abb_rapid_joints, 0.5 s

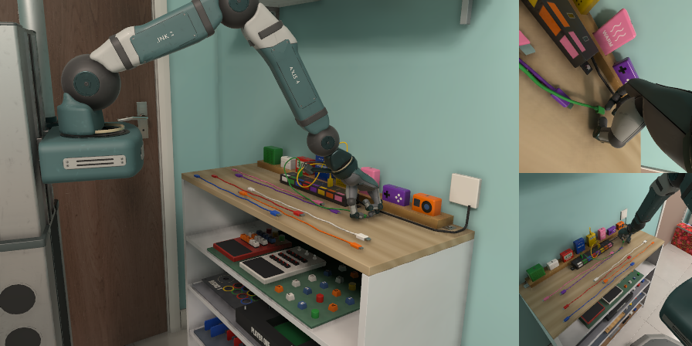R joints 8 56 96 -12 -26, 678 -93 -1, 6 -27 -96, 98 21 0, 8, tips 18 30 106, 18 64 108, 6 44 74. Torso joints 712. Base. Camera 89 -1000 376, 31 92 -24, 95 -32 1
MoveAbsJ [8.4,55.6,95.9,-11.6,-25.9], vmax, fine, tool0;
g_MoveTo 8.4;
Set_thumb [17.6,30.3,106.1];
Set_index [17.6,63.9,107.7];
Set_middle [6.4,43.6,73.8];
Set_torso [712.2];
Set_base [0.0,0.0,0.0];

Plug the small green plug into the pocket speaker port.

MoveAbsJ [8.4,50.7,97.5,-7.5,-23.3], vmax, fine, tool0;
Set_thumb [17.6,30.2,106.1];
Set_index [17.6,63.5,107.6];
Set_middle [6.4,43.8,74.0];
